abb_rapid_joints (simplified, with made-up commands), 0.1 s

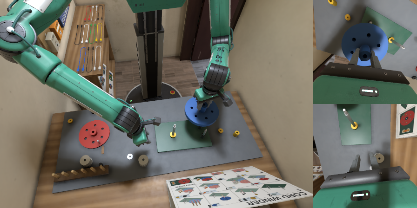R joints 77 36 -117 86 -84 41 -45, 586 -165 151, 0 31 -95, 100 0 0, 30. L joints 20 11 -31 101 20 -112 42, 513 117 193, -1 1 -100, 12 -99 -1, 34. Torso joints 846. Base. Camera 878 -198 851, -54 14 -83, 24 97 0
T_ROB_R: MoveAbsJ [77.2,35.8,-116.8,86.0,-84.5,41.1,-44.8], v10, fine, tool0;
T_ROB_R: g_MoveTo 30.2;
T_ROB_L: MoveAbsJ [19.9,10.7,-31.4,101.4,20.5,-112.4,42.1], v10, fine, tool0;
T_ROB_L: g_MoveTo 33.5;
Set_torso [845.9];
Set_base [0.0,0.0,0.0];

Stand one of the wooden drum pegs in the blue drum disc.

T_ROB_R: MoveAbsJ [77.2,38.0,-117.3,82.5,-84.2,44.1,-49.5], v400, fine, tool0;
T_ROB_L: MoveAbsJ [23.6,8.7,-35.4,98.8,21.9,-112.0,36.2], v300, fine, tool0;
T_ROB_L: g_MoveTo 19.3;
Set_base [-0.1,0.1,0.0];
